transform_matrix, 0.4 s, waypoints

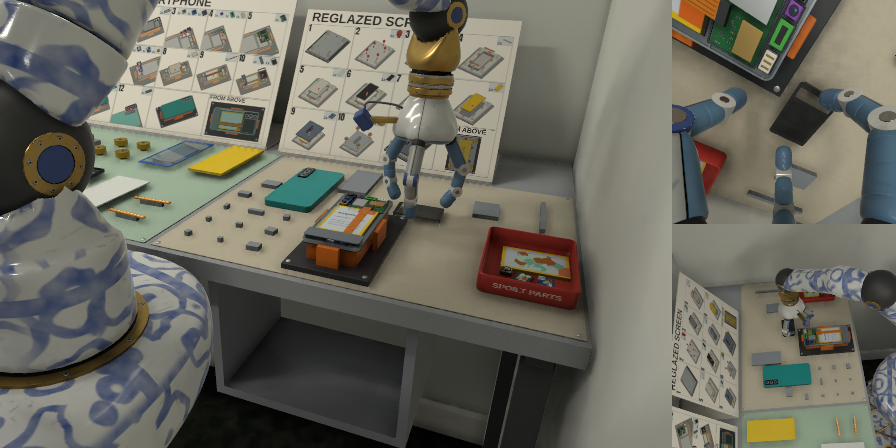R 524 -155 35, -5 -1 -100, 98 20 -5, 72, tips 0 -45 146, 37 22 146, -38 22 146. Base. Camera -152 -419 324, 78 46 -42, 52 -85 3
matrix: -0.201 0.978 -0.053 0.524 0.980 0.200 -0.011 -0.155 0.000 -0.054 -0.999 0.035; gripper: 0.072; thumb: 0.000 -0.045 0.146; index: 0.037 0.022 0.146; middle: -0.038 0.022 0.146
base: 0.000 0.000 0.000

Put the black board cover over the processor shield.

matrix: -0.209 0.976 -0.053 0.522 0.978 0.209 -0.012 -0.156 0.000 -0.054 -0.999 0.023; gripper: 0.078; thumb: 0.000 -0.047 0.146; index: 0.040 0.024 0.146; middle: -0.041 0.023 0.146
